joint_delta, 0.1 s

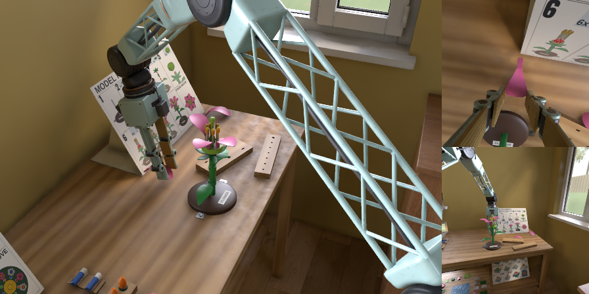R joints 28 53 77 -8 63 -24, 764 -446 61, -26 0 -97, 0 -100 0, 44. Torso joints 31. Base. Camera 180 591 943, 31 -77 -57, -93 -38 1

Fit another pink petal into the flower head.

R496483463504556495491 B500500500
